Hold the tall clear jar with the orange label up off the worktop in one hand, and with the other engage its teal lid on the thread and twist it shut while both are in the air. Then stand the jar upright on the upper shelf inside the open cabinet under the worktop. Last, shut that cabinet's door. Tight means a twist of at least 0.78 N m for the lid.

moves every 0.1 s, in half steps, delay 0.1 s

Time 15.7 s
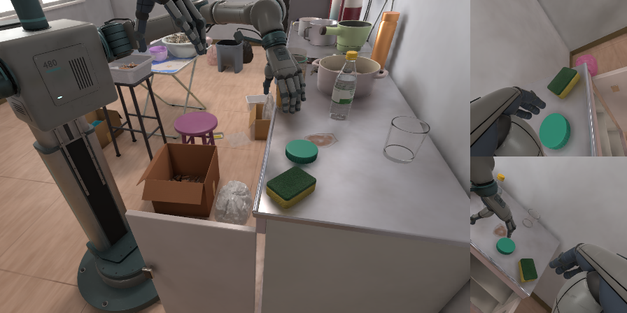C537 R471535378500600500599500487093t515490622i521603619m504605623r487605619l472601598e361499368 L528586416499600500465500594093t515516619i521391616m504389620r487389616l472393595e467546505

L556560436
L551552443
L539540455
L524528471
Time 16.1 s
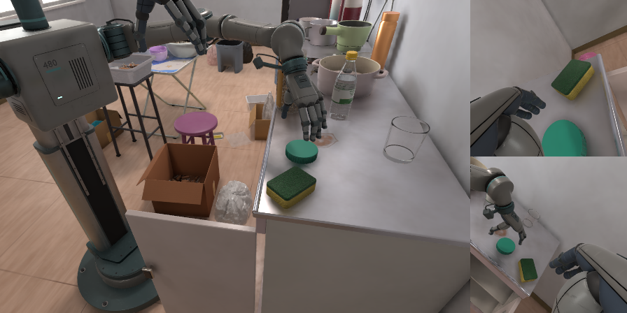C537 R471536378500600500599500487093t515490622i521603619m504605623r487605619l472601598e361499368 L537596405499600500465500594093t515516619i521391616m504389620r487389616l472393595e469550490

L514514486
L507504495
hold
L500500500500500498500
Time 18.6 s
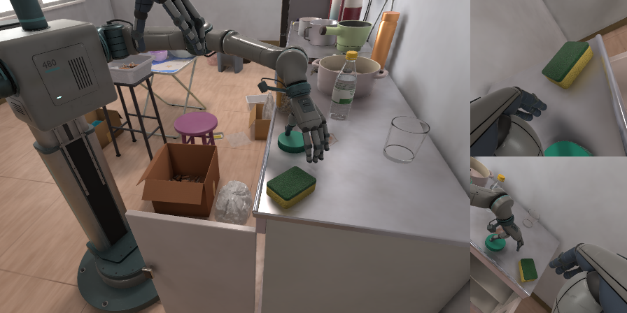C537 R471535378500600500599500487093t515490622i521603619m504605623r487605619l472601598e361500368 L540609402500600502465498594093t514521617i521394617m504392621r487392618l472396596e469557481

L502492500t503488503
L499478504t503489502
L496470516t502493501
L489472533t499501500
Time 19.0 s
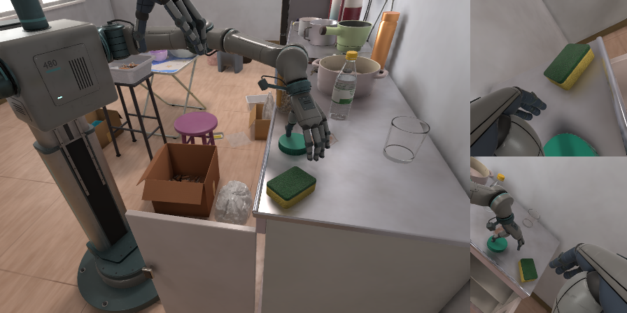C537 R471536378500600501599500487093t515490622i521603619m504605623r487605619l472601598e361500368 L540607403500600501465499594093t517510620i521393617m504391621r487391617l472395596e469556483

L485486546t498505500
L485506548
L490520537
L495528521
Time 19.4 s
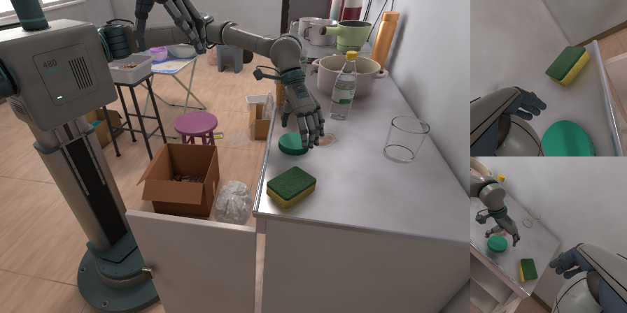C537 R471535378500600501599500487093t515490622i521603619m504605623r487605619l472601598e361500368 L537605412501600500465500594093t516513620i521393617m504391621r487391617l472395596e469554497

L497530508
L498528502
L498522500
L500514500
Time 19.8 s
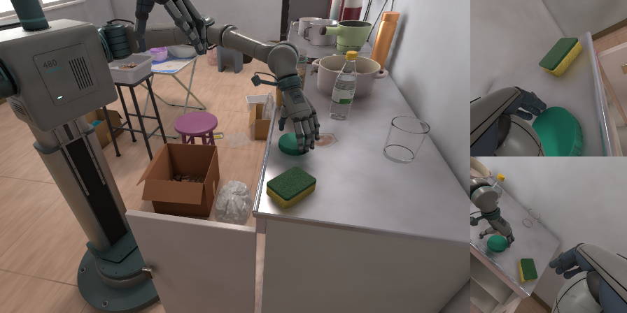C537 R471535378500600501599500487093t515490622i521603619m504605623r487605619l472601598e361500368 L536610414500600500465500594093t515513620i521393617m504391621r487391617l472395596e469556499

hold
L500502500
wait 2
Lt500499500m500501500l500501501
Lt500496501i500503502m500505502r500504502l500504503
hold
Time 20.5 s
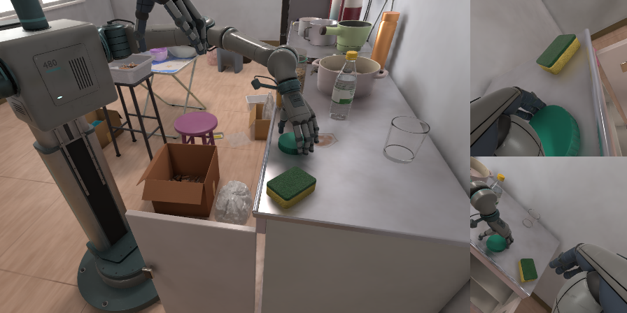C537 R471535378500600500599500487093t515490622i521603619m504605623r487605619l472601598e361499368 L536612414500600500465500594093t515512620i521393617m504391621r487391617l472396596e469557499

Lt500497501i500504502
Li500504502m500503501r500503501l500502501
Li500504502m500506501r500506500
Lt500504499m500506500
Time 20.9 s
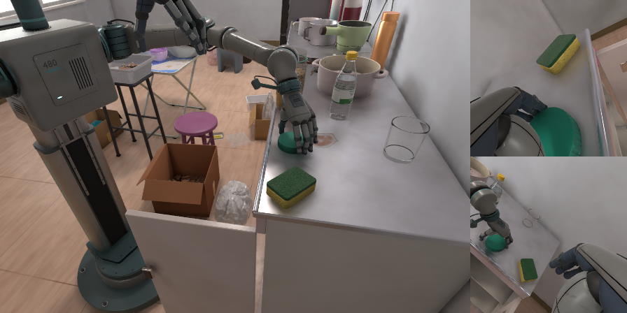C537 R471535378500600501599500487093t515490622i521603619m504605623r487605619l472601598e361499368 L536612414500600500465500594093t515509622i521398619m504397623r488396619l472400599e469557499

Li500502501m500505500r500505500
Li500504501m500504500r500505500l500499500
Li500504501m500505500r500506500
Lm500505500r500505500l500496497
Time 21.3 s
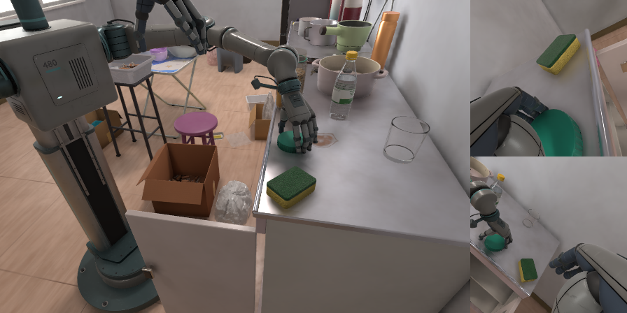C537 R471535378500600501599500487093t515490622i521603619m504605623r487605619l472601598e361499368 L536612414500600500465500594093t515512621i521402621m504403623r488403619l472400599e469557499

Li500498499m500505500r500505500
Li500497499m500505500r500505500
Li500497499m500505500r500505500
Li500493498m500505500r500505500
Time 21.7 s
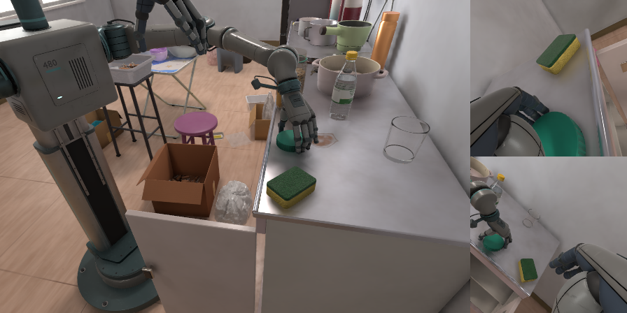C537 R471535378500600501599500487093t515490622i521603619m504605623r487605619l472601598e361499368 L536612414500600500465500594092t515513621i521402620m504409623r488409619l472396597e469557499

Lm500505500r500505500
Lm500505500r500505500
Lm500505500r500505500
Lt500489502i500506502m500502499r500494500l500502501
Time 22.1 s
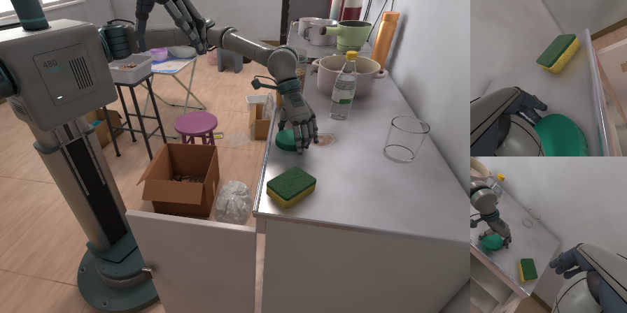C537 R471535378500600501599500487093t515490622i521603619m504605623r487605619l472601598e361499368 L536612414500600500465500594093t515513620i521395618m504414623r488416619l472396597e469557499

Lt500469503i500516504m500507499r500493500l500503502
Lt501451499i500524505m500513498
L500496500t501453497i500522503m500519497
L500490500t501452493i499524501m501533493r500503500l500501501
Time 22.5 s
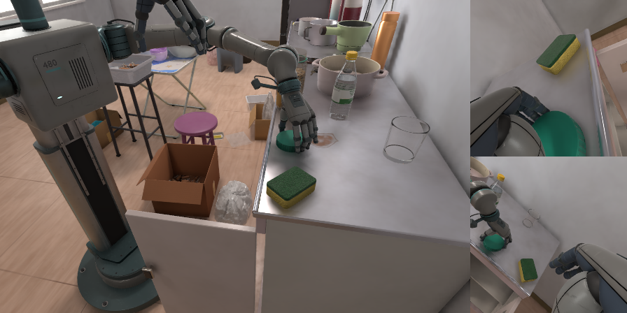C537 R471535378500600500599500487093t515490622i521603619m504605623r487605619l472601598e361499368 L536612414500600500465500594080t516503623i521407622m503409623r488410619l472399598e469557499

L495482493500504500500r500507500l500502501
L488474486500508502500t501452493
L474476474499512504500t501450493i500521501m502530494
L459488462501518506500r500507500l500499499
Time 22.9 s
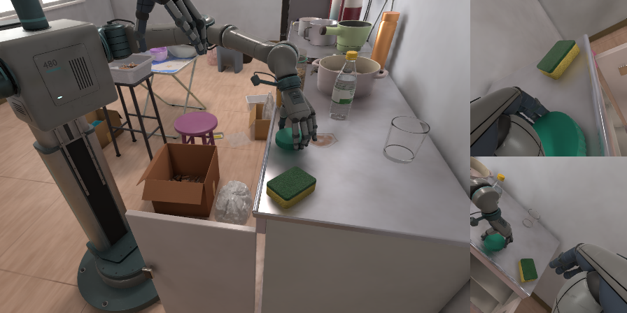C537 R471535378500600500599500487093t515490622i521603619m504605623r487605619l472601598e361499368 L534608412499600500469500595079t516505622i521410622m503411623r488415619l472401600e469555497

L450496452501524506500
L449500448501526506500t500448492l500498499
L454506455501524506500
L467512467499520506500
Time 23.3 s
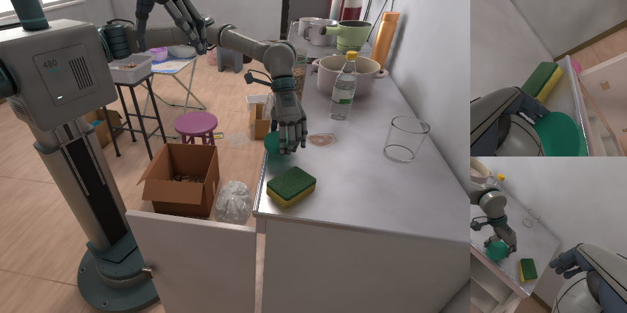C537 R471536378500600500599500487093t515490622i521603619m504605623r487605619l472601598e361499368 L523607402495600501486498599079t516505623i522410623m504412624r487416620l472399598e470555491

L482516483499514504500
L493518493500510502500
L500516500500504502500
L500510500
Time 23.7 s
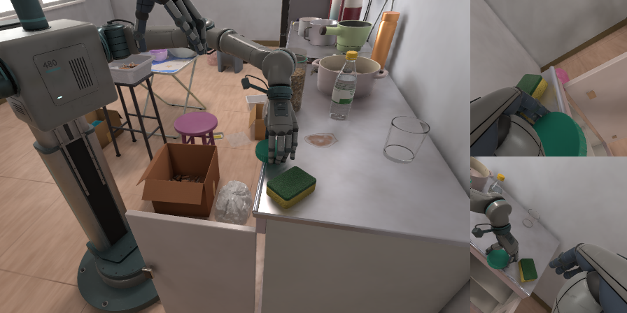C537 R471536378500600500599500487093t515490622i521603619m504605623r487605619l472601598e361499368 L520610399493600502496498600079t516505623i522410623m504412624r487416620l472399598e470557487

hold
hold
Lt498463498i499513501m501519497r500504500
Lt499489501i500504500m500506499r500501500
Lt500501500i500499500m500499500r500499500l500499499
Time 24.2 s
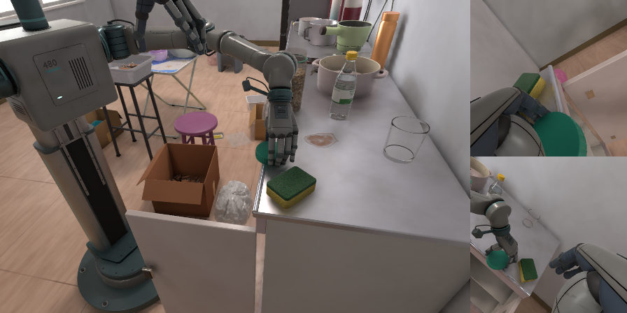C537 R471536378500600501599500487093t515490622i521603619m504605623r487605619l472601598e361499368 L520611398492600502496498600080t516506623i522410623m504411623r487416620l472399598e470558487

Lt500503499i500497499m500497500r500497500l500496498
Lt500505498i500494499m500494500r500493500l500494496
Lt499513494i500483494m500478497r500479499l500491494
Lt497513494i500483494m501481497r500480498l500495496
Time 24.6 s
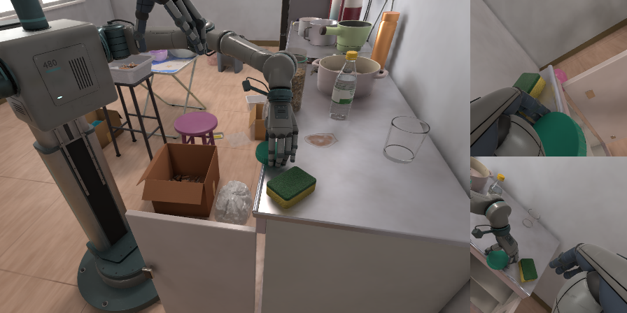C537 R471535378500600501599500487093t515490622i521603619m504605623r487605619l472601598e361499368 L520611399492600502495498600093t516513620i522402621m503402623r487407620l472392594e470558487

Lt499505497i500490495m501488497l500499500
Lt501497501i500498498r500493498l500505503
L500492500t502494503i500501500m500501500l500504503
L500482500t502496502
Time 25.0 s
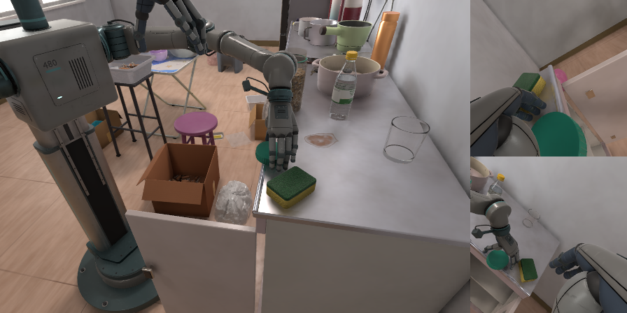C537 R471536378500600501599500487093t515490622i521603619m504605623r487605619l472601598e361500368 L520610399492600502495498600093t516516619i522392616m504390620r487391617l472394595e470557487

L497472504502504500500t500498501
L497464510506506499500t499499501
L495462518510510499500
L492466525516516500500
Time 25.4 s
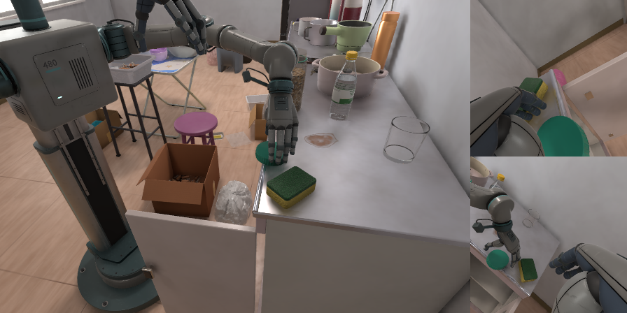C537 R471535378500600501599500487093t515490622i521603619m504605623r487605619l472601598e361499368 L519603401493600506500494600093t515514620i522392617m504391621r487390617l472394595e469553487

L489474533520522499500
L486478540525526498500
L487482545527528498500
L488484543526528500500
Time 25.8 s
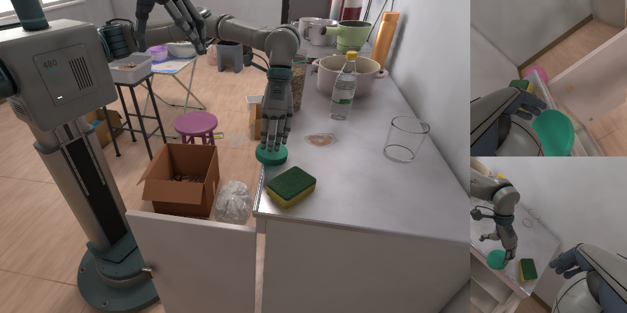C537 R471536378500600501599500487093t515490622i521603619m504605623r487605619l472601598e361499368 L517598410497597524518477596093t515514620i522392617m504391621r487390617l472394595e468547485

L486484542526528500500
L486484542529528498500
L486486542529530498500
L488486543529530498500
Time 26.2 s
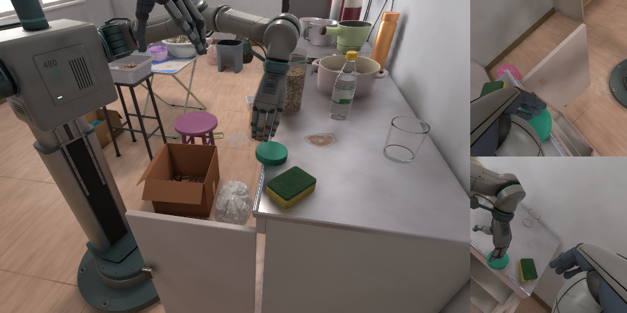C537 R471536378500600501599500487093t515490622i521603619m504605623r487605619l472601598e361499368 L514595420506590542537459583093t515514620i522392617m504391621r487390617l472394595e467542483

L488488541526528500500
L488488541526528500500
L488488541527528498500
L488488539529528498500
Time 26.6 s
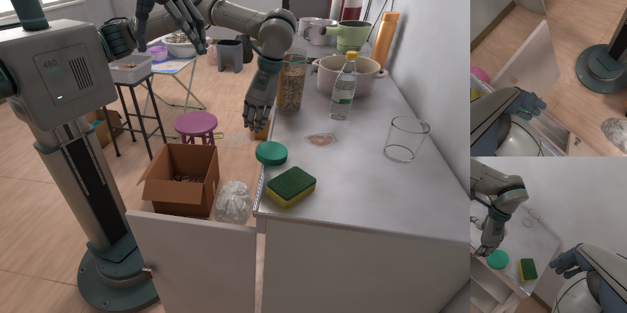C537 R471536378500600501599500487093t515490622i521603619m504605623r487605619l472601598e361499368 L512592429517581557552444564093t515514620i522392617m504391621r487390617l472394595e466537482

L490490539529528498500
L490490537526528500500
L492490537526528500500
L493490535527528498500
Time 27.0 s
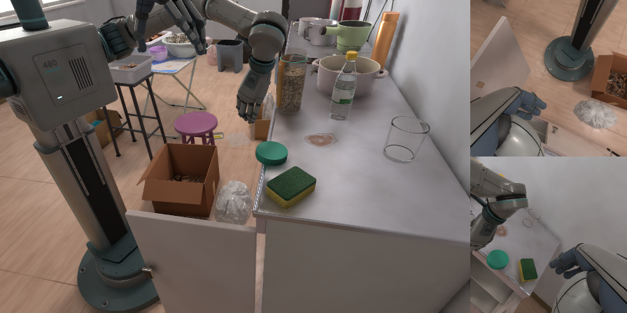C537 R471536378500600501599500487093t515490622i521603619m504605623r487605619l472601598e361500368 L511589438531568567562432539093t515514620i522392617m504391621r487390617l472394595e463531481

L493492535527528498500
L493492535527528498500
L495494534526528500500
R502502500 L495494534526528500500
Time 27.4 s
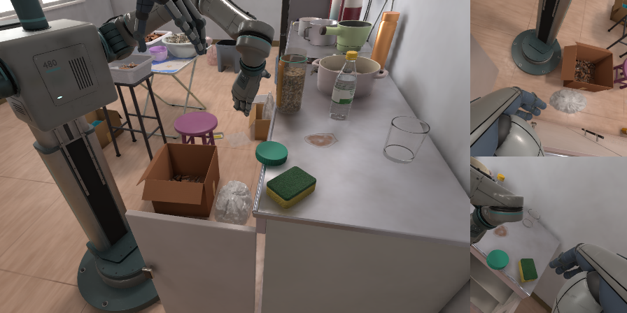C537 R471535378500600501599500487093t515490622i521603619m504605623r487605619l472601598e361500368 L510587446547553570567426511093t515514620i522392617m504391621r487390617l472394595e461526482

R506508503 L497494532527528498500
R511516506 L498494530527528498500
R521528509 L500496530527526498500
R529540510 L500496530525526498500
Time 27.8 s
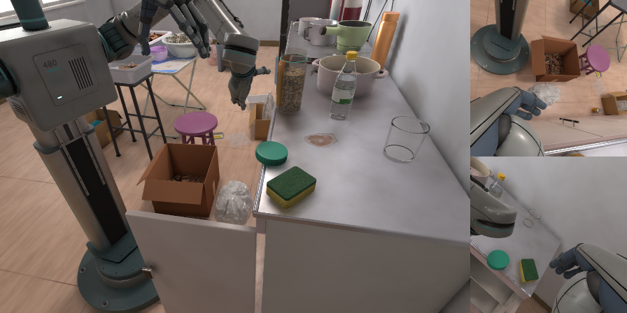C537 R474539379500600500599500487093t515490622i521603619m504605623r487605619l472601598e363500369 L510585453563538568565426482093t515514620i522392617m504391621r487390617l472394595e458521482

R538552514500502500500 L502498529524528500500
R544558517 L502498527526528500500
R546562519 L504498527527528498500
R544562519 L504498525527528498500
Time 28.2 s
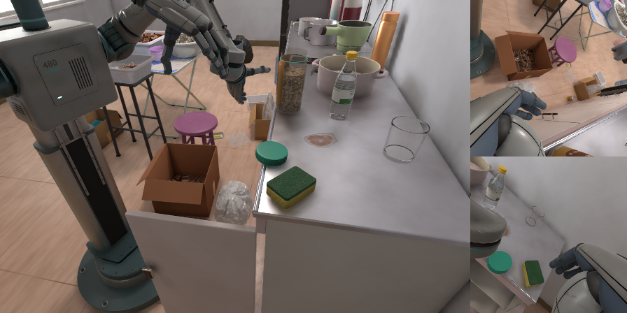C537 R483551382500600500599500487093t515490622i521603619m504605623r487605619l472601598e372503371 L511584459577525559557431455093t515514620i522392617m504391621r487390617l472394595e456517483

R544560519500502498500e545522511 L504500525526528500500
R544560517 L506500525524526500500
R546562517500502500500 L509500524525526498500
R546562519 L509500524525528498500
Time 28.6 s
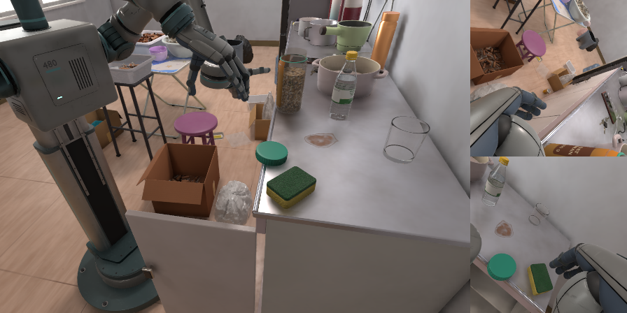C537 R492564386500600501599500486093t515490622i521603619m504605623r487605619l472602598e382508374 L513583464588514546545442432093t515514620i522392617m504391621r487390617l472394595e453514483

R546562519 L509500524527528498500
R544560519498502498500 L509502522527528498500
R544560517 L511502520524528500500
R544560517500502500500 L511500520524528500500
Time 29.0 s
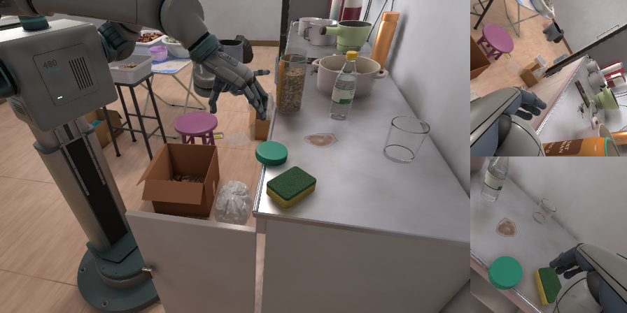C537 R502578390500600500599500485093t515490622i521603619m504605623r487605619l472602598e393516380 L516583468596505528527457414093t515514620i522392617m504391621r487390617l472394595e451512483

R544558519 L511502520527526498500
R541554520 L513502520527528498500
R539546520 L515502520525528498500
R537540522 L513502520525528498500
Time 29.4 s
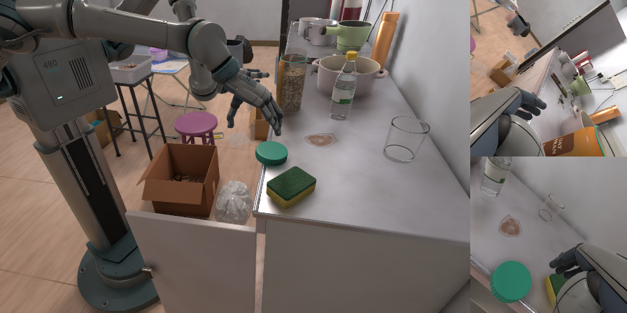C537 R511589395499600500599501484093t515490622i521603619m504605623r487605619l472602598e402527385 L519583472600500507507475404093t515514620i522392617m504391621r487390617l472394595e449510482

R537534524 L513502518526526500500
R535532523 L515502518526526500500
R530528519 L514502516522524499500
R524522516 L512502514518520499500
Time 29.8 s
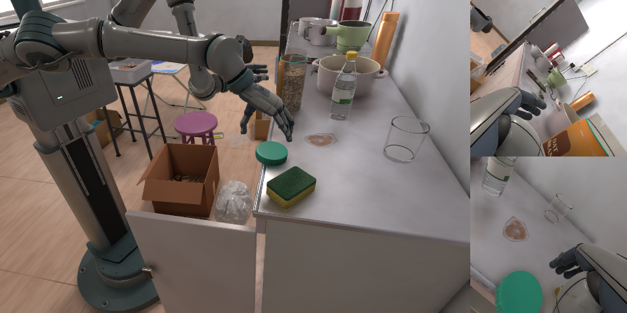C537 R518596400499600500599501484093t515490622i521603619m504605623r487605619l472602598e408538391 L522584475599500488488493401093t515514620i522392617m504391621r487390617l472394595e448509480

R517514511 L507500509512514498500
R511510508 L503500505508510499500
L502500502
hold
